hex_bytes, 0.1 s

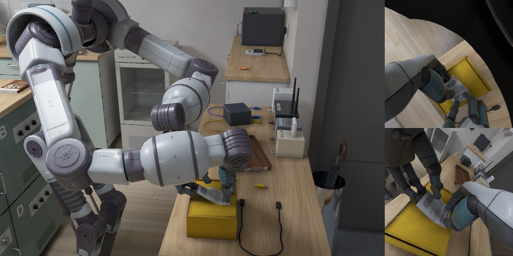R 109 720 1073, 1 100 -1, 10 1 99, 24, tips 21 36 153, 31 81 154, 6 80 154. L 25 695 1088, 76 63 -15, 63 -77 -8, 22, tips 21 -37 153, 29 -79 155, 6 -80 154. Base. Camera 820, 0 42 91, 100 0 0

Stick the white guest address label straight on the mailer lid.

800800800800800800CCB8008008008008008008008008007FC7E07C9800800800D1F800800800800800800800800800800800800
